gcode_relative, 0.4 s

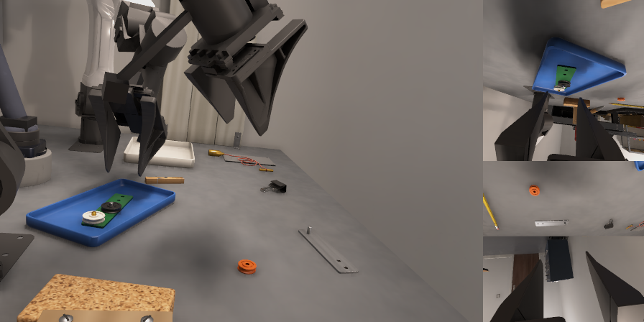R 320 -223 933, 65 28 -71, -40 92 -1, 68. L 178 -71 817, -15 -70 -70, 97 -25 4, 48. Camera 240 -649 993, 19 95 -24, 98 -16 14

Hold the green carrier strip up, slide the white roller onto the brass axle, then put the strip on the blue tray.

T1 G91 G1 X0.0 Y0.0 Z0.0 A0.0 B-0.1 C0.1 S67.7
T2 G91 G1 X-11.8 Y35.9 Z66.9 A-2.0 B0.2 C5.9 S74.8
